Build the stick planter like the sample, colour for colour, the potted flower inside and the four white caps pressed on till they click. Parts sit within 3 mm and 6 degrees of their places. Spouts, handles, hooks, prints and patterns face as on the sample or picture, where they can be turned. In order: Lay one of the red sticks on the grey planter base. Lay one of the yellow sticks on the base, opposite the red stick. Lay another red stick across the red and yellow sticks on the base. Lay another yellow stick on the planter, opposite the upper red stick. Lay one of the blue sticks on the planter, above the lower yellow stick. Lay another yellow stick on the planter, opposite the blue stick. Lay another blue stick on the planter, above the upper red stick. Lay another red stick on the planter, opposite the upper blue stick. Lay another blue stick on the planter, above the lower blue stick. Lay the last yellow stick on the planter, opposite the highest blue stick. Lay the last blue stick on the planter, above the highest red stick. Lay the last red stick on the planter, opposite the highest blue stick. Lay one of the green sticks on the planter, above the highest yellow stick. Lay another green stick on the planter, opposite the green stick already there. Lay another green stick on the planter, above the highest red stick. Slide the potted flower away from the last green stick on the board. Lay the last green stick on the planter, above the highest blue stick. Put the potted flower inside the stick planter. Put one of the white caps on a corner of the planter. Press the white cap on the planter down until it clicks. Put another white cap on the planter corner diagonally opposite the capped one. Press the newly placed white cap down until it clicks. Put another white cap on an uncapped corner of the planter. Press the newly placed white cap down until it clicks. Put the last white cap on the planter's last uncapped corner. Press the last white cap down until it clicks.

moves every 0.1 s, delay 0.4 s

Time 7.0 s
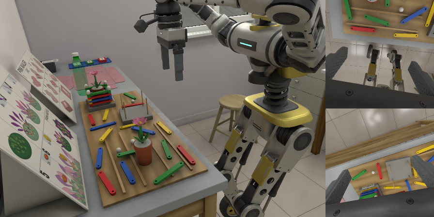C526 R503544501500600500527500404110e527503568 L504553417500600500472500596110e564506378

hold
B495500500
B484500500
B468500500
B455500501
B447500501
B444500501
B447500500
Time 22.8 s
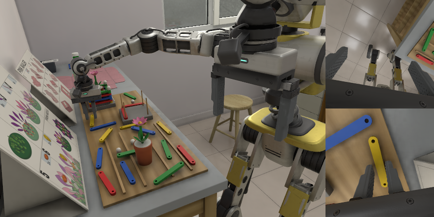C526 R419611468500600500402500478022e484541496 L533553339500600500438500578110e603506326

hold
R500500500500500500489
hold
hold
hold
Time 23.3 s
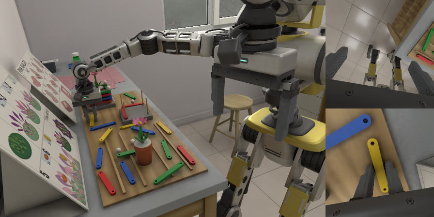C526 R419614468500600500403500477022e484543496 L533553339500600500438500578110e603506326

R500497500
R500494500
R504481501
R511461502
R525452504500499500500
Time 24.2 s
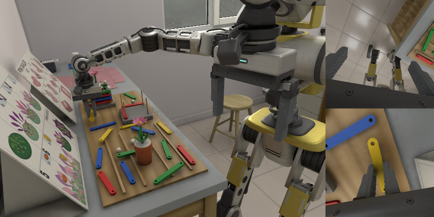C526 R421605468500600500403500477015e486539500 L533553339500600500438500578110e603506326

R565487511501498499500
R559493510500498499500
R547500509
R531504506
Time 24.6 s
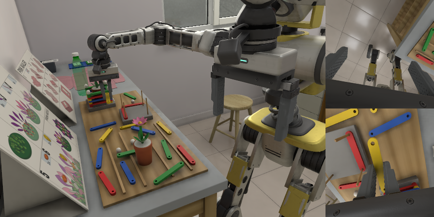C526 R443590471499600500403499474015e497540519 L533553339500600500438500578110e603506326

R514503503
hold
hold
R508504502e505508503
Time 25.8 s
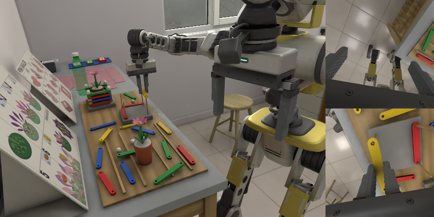C526 R475590477500600500404500471015e514556534 L533553339500600500438500578110e603506326

R500533500
R500527500
R500518500
R500508500
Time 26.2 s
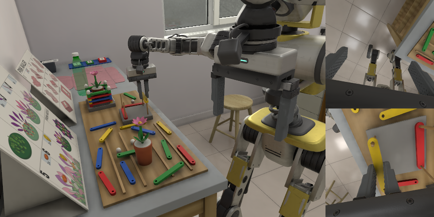C526 R475596477500600500404500471015e515557535 L533553339500600500438500578110e603506326

hold
R500500500
hold
R500500500500500500510
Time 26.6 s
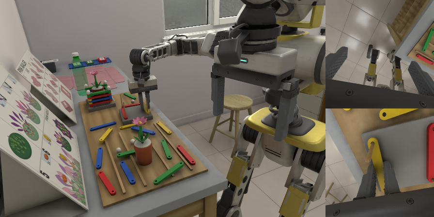C526 R475608477500600500404500471015e517557535 L533553339500600500438500578110e603506326

R500500500500500500507
hold
hold
R500497500500501500500
R500484501500506500500
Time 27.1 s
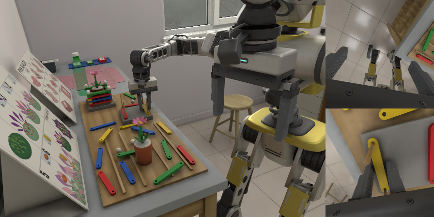C526 R475609477500600500404500471024e517557536 L533553339500600500438500578110e603506326

R499470501500512500500
R497461503500522500500
R495459507500531500500
R490465513500535500500
R486474518500536499500
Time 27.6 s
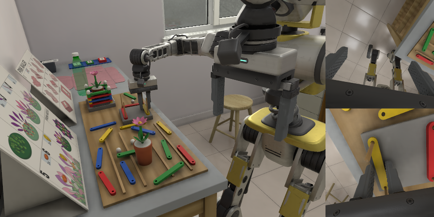C526 R475606477500600500403500475022e517557536 L533553339500600500438500578110e603506326

R482488523501536499500
R480501526501535500500
R479512527500535500500
R481520525500536500500
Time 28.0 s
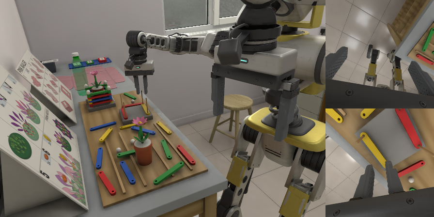C526 R473589480499600500401500516022e515555535 L533553339500600500438500578110e603506326

R484528522501536501500
R487533517501534501500
R491534511500530500500e505506502
R495531506500524500500
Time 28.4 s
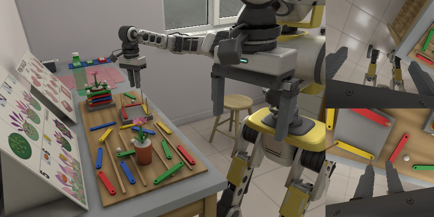C526 R465588491501600500423501564022e517555536 L533553339500600500438500578110e603506326

R498519502500513501500
hold
hold
R500499500500500500500
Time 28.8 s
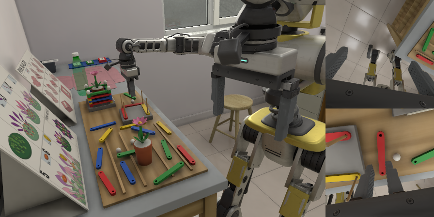C526 R459602499501600500465500593022e519557537 L533553339500600500438500578110e603506326

hold
R500501500
R500509499
R501516500
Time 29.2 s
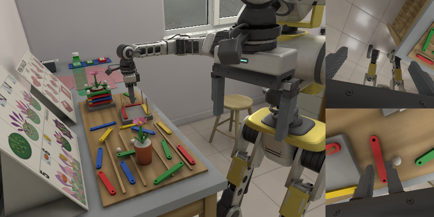C526 R459606499500600500476500597022e520557537 L533553339500600500438500578110e603506326

R500516500
R500513500
R500507500
hold
hold
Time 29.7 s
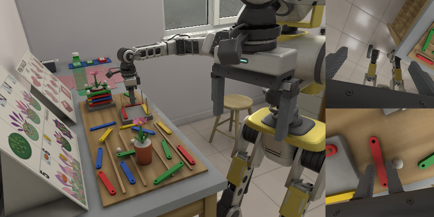C526 R459611499500600500476500597022e520557537 L533553339500600500438500578110e603506326

R500500500500500500490
hold
hold
hold
R500499500
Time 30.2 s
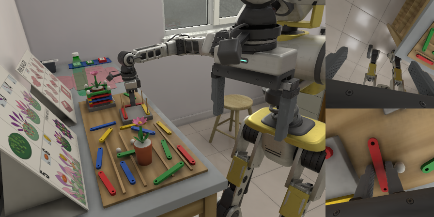C526 R459613499500600500476500597022e520557537 L533553339500600500438500578110e603506326

R500496500
R500489499
R501469497
R502450493500499500500e493499496
R505444480500498500500e487495493
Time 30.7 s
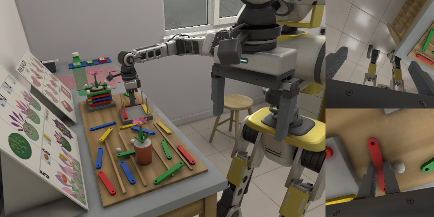C526 R459613499500600500476500597015e520557537 L533553339500600500438500578110e603506326

R508450466500498499500e479489488
R513469451501498499500
R515488442500498500500
R514499446500498500500
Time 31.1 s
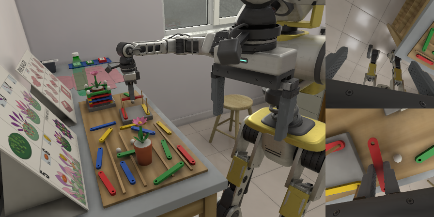C526 R459601498500600500475500597015e519556537 L533553339500600500438500578110e603506326

R511501458
R506502477
R502501492
hold
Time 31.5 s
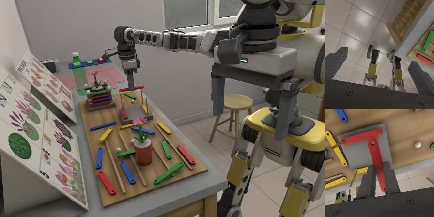C526 R463586478500600501472499596015e509550531 L533553339500600500438500578110e603506326

hold
R502503493
R505507486
R504508489
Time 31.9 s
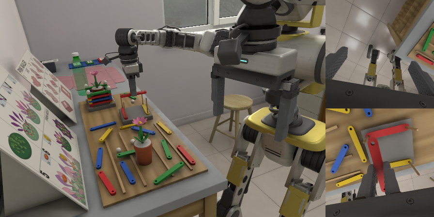C526 R466587467500600501471499596015e504545527 L533553339500600500438500578110e603506326

R501507496
R500507500
R500509500
R500514500
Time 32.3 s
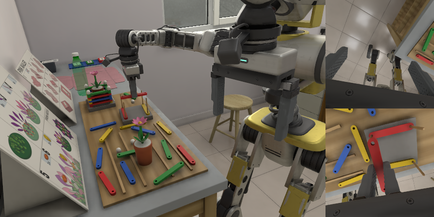C526 R467588464500600501472499596015e502544525 L533553339500600500438500578110e603506326

R500520500
R500527501
R500529500
R500524500
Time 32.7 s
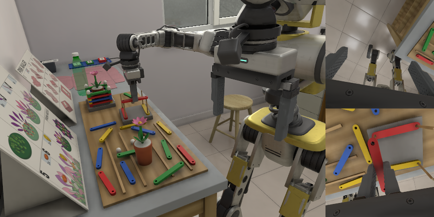C526 R467591463500600500471500596015e502544525 L533553339500600500438500578110e603506326

R500516500
R500508500
hold
R500500500
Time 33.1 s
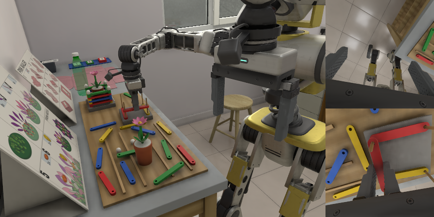C526 R467602463500600501471499596015e502546525 L533553339500600500438500578110e603506326

hold
R500500500500500500510
R500500500500500500507
hold
hold
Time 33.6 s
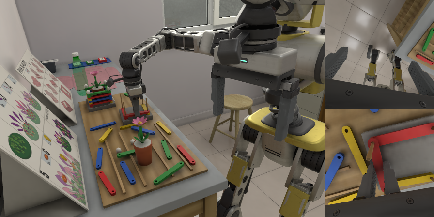C526 R467607463500600500471500596015e502546525 L533553339500600500438500578110e603506326

R500497500
R500486500500497500500
R498472499500492501500
R493460494501482503500
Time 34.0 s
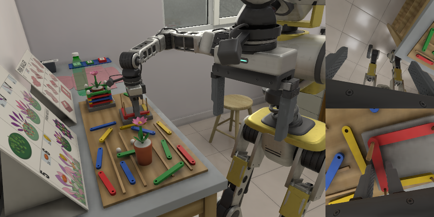C526 R467607463500600500471500596022e502546525 L533553339500600500438500578110e603506326

R488457488503473504500
R479471479503469504500
R472491471502468505500
R470509468501468506500e483486474
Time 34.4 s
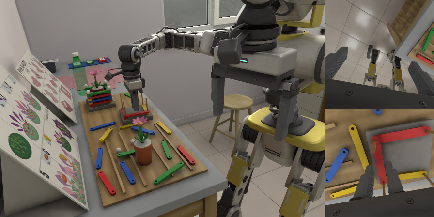C526 R467598462499600500463499593022e502546525 L533553339500600500438500578110e603506326

R471520468500468506500
R471527469500469506500
R472531470499470505500
R477529476498476504500
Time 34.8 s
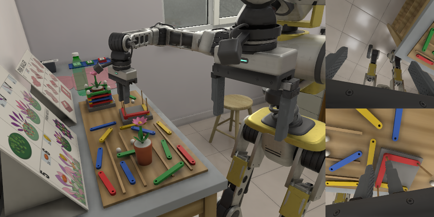C526 R457589452491600502426492567022e495540517 L533553339500600500438500578110e603506326

R485524483498483504500
R493515492499491503500
hold
hold
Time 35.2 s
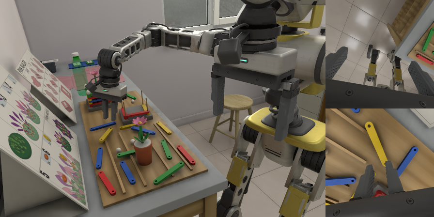C526 R444600440484599496405486528022e489538506 L533553339500600500438500578110e603506326

R500500500
R500501500
R500509500500500499500
R500516500
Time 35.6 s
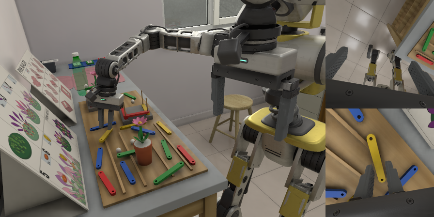C526 R442605437482598493403483517022e487539502 L533553339500600500438500578110e603506326

R500517500
R500513500
hold
R500502500
hold
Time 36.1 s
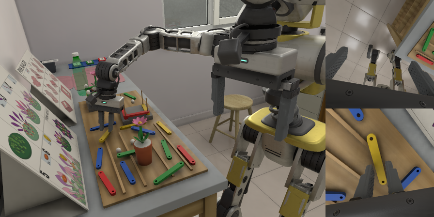C526 R442609437483598493403484517022e486540502 L533553339500600500438500578110e603506326

hold
R500500500500500500489
hold
hold
hold
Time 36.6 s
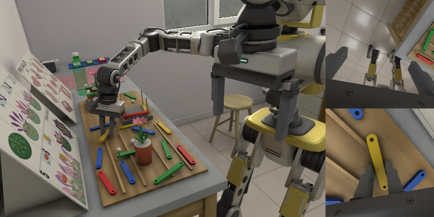C526 R441612437483598493403484517022e486541501 L533553339500600500438500578110e603506326

R500499500
R500496500
R500489501500501500500
R501474503500507499500
R502459506501514498500e503485503
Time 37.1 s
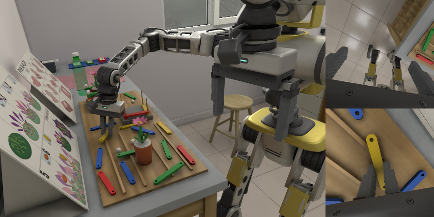C526 R441612437483598493403484517015e486541501 L533553339500600500438500578110e603506326

R506452515501522496500
R511454525501527495500
R516466536501530494500
R520478545501531494500
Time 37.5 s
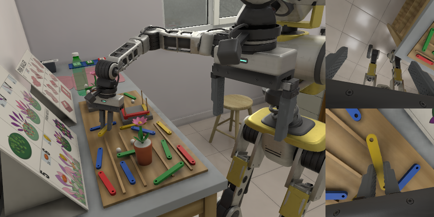C526 R442604437483598494404485524015e487540502 L533553339500600500438500578110e603506326

R522490550500532494500
R523499551499532495500
R523503551498530495500
R523503550498527495500
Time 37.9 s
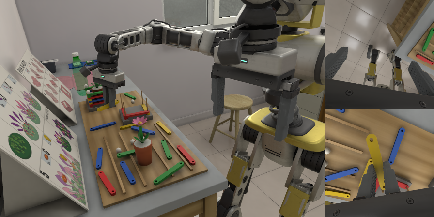C526 R448587450489599501420491560015e490536509 L533553339500600500438500578110e603506326

R519503542499521496500
R514503530500514498500
R507502516500507499500
hold
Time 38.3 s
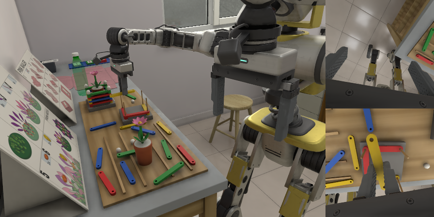C526 R458586471497600501455498589015e501544524 L533553339500600500438500578110e603506326

hold
hold
R498504506
R497507510
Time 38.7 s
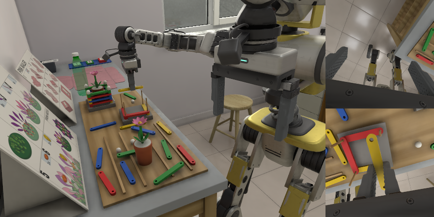C526 R463587482500600500471500596015e511551532 L533553339500600500438500578110e603506326

R498508508
R499507502e502504501
R500507499e500505499
R500509500
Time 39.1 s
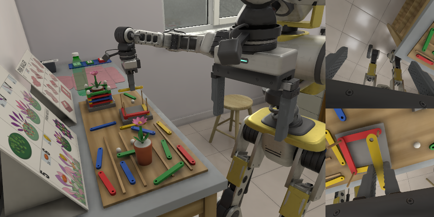C526 R463588483500600500471500596015e511551533 L533553339500600500438500578110e603506326

R500514501
R500521500
R500527499
R500529500
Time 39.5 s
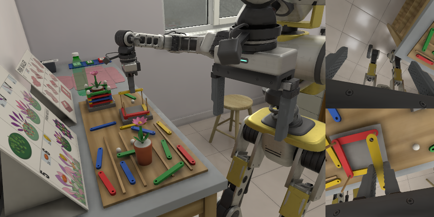C526 R462591484500600500471500596015e512553533 L533553339500600500438500578110e603506326

R500524500
R500516500
R500508500
hold
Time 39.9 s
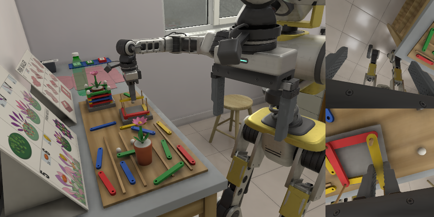C526 R462601485500600500471500596015e514554534 L533553339500600500438500578110e603506326

hold
hold
R500500500500500500510
R500500500500500500507
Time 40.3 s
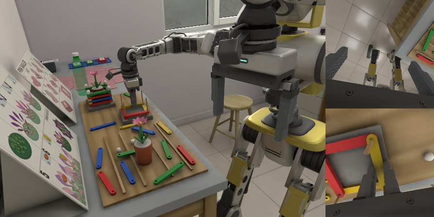C526 R462607485500600500471500596015e514554534 L533553339500600500438500578110e603506326

R500498500
R499486500
R498472498500499500500
R494460493500497500500
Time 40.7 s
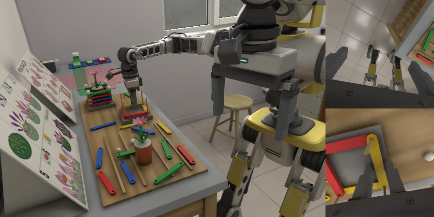C526 R462607485500600500471500596023e514554534 L533553339500600500438500578110e603506326

R487454485500496500500
R477467473500495500500
R468488463500494499500
R464508459500494499500
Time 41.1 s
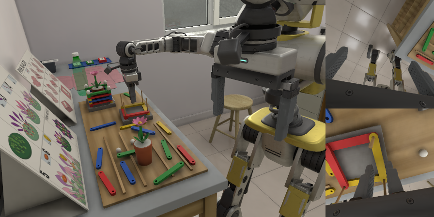C526 R462599484500600500470500595022e514553534 L533553339500600500438500578110e603506326

R464520460500494500500e470478460
R467529463500495501500
R469532466500496502500
R478534475500497501500
